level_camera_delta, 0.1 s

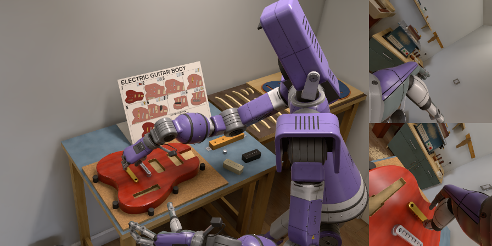R -150 1076 1213, -24 90 37, -84 0 -54, 18, tips 15 24 125, 15 70 126, 7 44 74, -10 40 66. L -46 872 784, -55 0 84, 83 -12 54, 96, tips 15 12 123, 21 -106 124, 4 -106 125, -13 -107 122. Base. Camera 1181, 3 58 81, 100 -5 0

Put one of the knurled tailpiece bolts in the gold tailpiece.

R500500500500500500532t500473501i500525500m500500500r500500501
